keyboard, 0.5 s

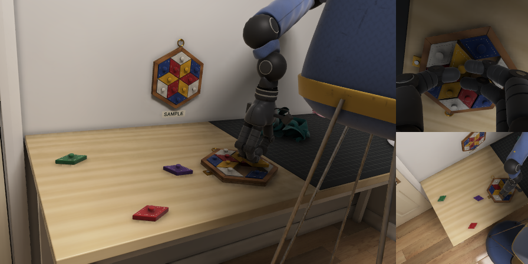R 205 372 862, 0 100 0, -68 0 -74, 3, tips 0 -15 158, 15 13 160, -15 8 158. Base. Camera 1216, 4 34 94, 99 -12 0

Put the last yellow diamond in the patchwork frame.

> d1 f21 w1 e3 x3 index 0 -1 -1
